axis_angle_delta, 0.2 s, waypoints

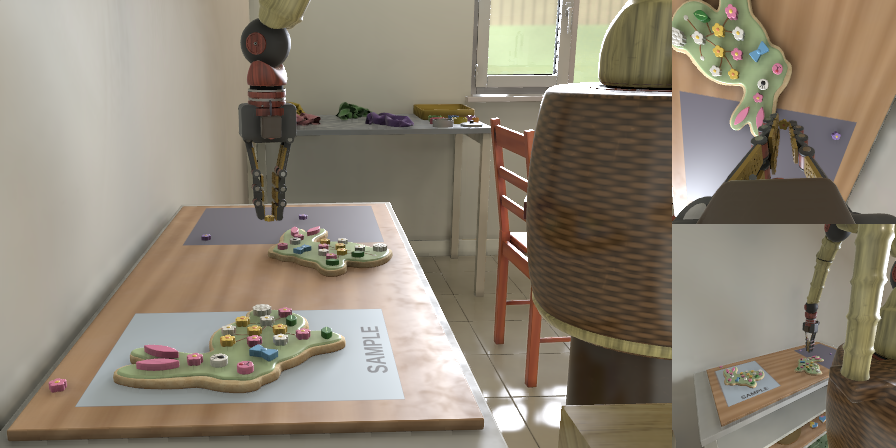R 637 19 74, 2 0 -100, 82 57 1, 15. Base. Camera 118 1092 353, 33 -91 -25, -94 -34 -1

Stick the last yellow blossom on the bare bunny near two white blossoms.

position: -5.5 0.6 0.0; rotation: -0.04 0.09 1.00 6.0; gripper: 1.0
base: 0.0 0.0 0.0
